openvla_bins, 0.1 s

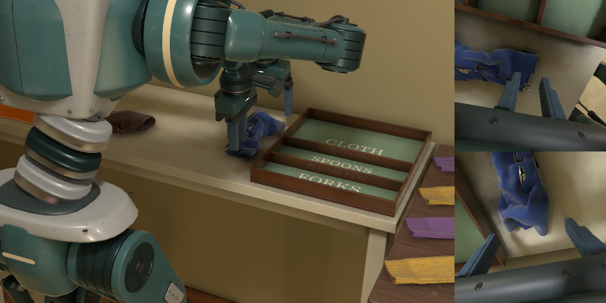R 93 -109 1633, 7 81 59, -90 -20 38, 99. L 23 -24 1498, 3 84 54, -43 49 -75, 29. Base. Camera 719, 1 -89 -46

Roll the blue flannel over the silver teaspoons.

128 130 129 128 128 128 222 128 129 130 128 128 128 67 128 128 128
